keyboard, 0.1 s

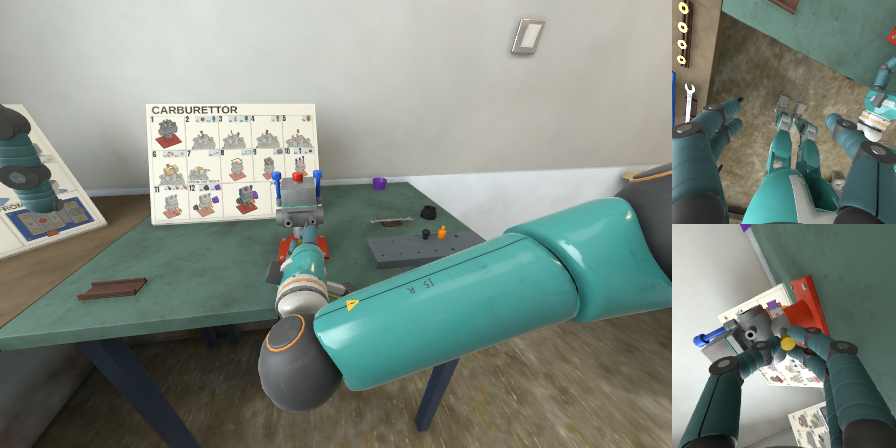R -62 226 343, -14 14 98, -35 92 -19, 4, tips 0 -10 144, 12 12 147, -12 10 146. L -275 61 132, 1 100 1, 87 -1 49, 95, tips 0 56 146, 12 -55 147, -12 -56 147. Base. Head -9 29. Camera 282, 0 48 88, 100 0 0

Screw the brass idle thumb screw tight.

R> k2 e2 j11 x4 middle 0 1 0
